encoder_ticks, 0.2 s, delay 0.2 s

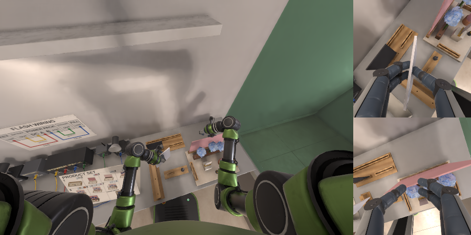R joints 15 0 115 47 -105 90, 494 -233 1102, 26 3 -97, -4 -100 -4, 23, tips 0 -21 145, 12 20 147, -12 19 146. L joints -7 -17 123 45 -107 51, 378 80 1059, 39 -29 -87, -73 -68 -10, 0, tips 0 7 144, 12 -9 146, -12 -9 146. Torso joints 833. Base. Camera 104 0 1831, 60 -4 -80, -6 -100 0
2216,2052,3358,2579,852,3068,23,0,-21,145,12,20,147,-12,19,146,1972,1851,3447,2555,834,2628,0,0,7,144,12,-9,146,-12,-9,146,833,0,0,2048

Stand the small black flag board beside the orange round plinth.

2208,2051,3362,2576,855,3074,23,0,-21,145,12,20,146,-12,20,146,1982,1850,3447,2558,828,2619,0,0,-19,129,12,14,134,-12,13,134,833,22,-72,2169
